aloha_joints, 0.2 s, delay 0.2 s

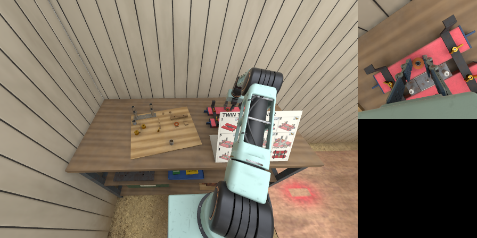R joints 24 64 2 62 0 36 -7, 704 -268 48, 29 -8 -95, -28 -96 0, 35. Torso joints 444. Base. Head -2 48. Camera -2 132 728, 66 -2 -75, -3 -100 0
[0.413, 1.120, 0.042, 1.084, 0.000, 0.630, -0.117, 0.25, 0.444, 0.000, 0.000, 0.000, -0.033, 0.845]

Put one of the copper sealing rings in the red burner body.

[0.414, 1.117, 0.042, 1.087, 0.000, 0.631, -0.117, 0.33, 0.444, 0.000, 0.000, 0.000, -0.033, 0.844]
